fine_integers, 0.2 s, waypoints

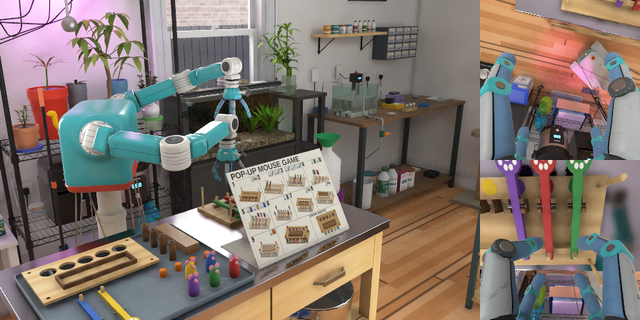R 491 -231 1051, 2 -1 -100, -98 20 -2, 58, tips 0 -36 123, 36 0 123, 0 36 123, -36 0 122. L 542 94 1226, 0 0 -100, 0 -100 0, 126, tips 0 73 123, 73 0 123, 0 -73 123, -73 0 123. Base. Camera 352 -1854 1625, 11 95 -29, 99 -12 -2
49104,-23074,105136,-19877,24280,-343,5841,0,-3600,12269,3581,0,12301,0,3581,12281,-3595,0,12249,54186,9424,122578,-31406,50,39,12610,0,7269,12314,7279,0,12309,0,-7273,12312,-7277,0,12309,0,0,0

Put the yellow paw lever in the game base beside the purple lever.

45489,-26910,105151,-19898,24322,-214,5889,0,-3616,12266,3634,0,12290,0,3617,12275,-3634,0,12242,54187,9459,122574,-31406,48,37,12610,0,7273,12312,7280,0,12308,0,-7277,12309,-7280,0,12308,-19,-4,-2
